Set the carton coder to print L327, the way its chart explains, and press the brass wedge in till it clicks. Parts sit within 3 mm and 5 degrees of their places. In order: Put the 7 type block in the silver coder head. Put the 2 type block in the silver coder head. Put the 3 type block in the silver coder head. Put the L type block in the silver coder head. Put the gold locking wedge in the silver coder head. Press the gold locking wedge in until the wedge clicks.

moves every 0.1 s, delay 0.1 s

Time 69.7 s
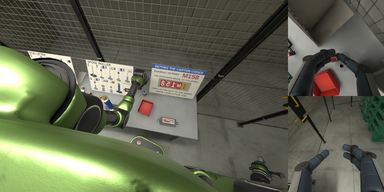C563 R685698228581558505498511401035t500474646i512525647m488526647e555653221 L491713382474597502584522549010t500514645i512490645m488482647e462650293 E526563

L518499445494545489500
L523500447495545490500
L528500449495545490500
L531500451496545491500
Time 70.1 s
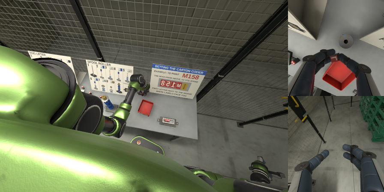C563 R685698228581558505498511401035t500474646i512525647m488526647e556653221 L496712366486599506599513504010t500514645i512490645m488482647e458653281 E526563

L534500453498545491500
L536501454499545491500
L538500455500545491500
L539500456501545491500
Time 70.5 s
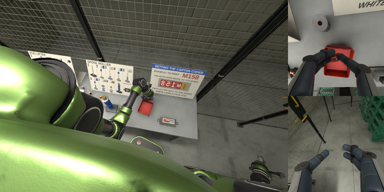C563 R685698228581558505498511401035t500474646i512525647m488526647e556653221 L507712352499600508591505458010t500514645i512490645m488482647e457653276 E526563

L540500457502545492500
L541500458503545492500
L541500459505545492500
L542500460506544492500
